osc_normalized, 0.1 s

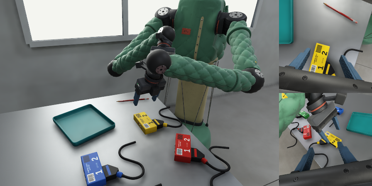R 783 34 202, 77 20 -61, 25 -97 1, 64. L 901 29 109, -19 -32 -93, -84 54 -2, 80. Camera 1555 358 524, -78 -43 -46, -49 87 2

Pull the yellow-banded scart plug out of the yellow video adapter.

[0.037, 0.012, -0.037, 0.000, 0.000, 0.000, -0.16, -0.002, -0.031, -0.097, 0.010, -0.003, -0.014, -0.45]
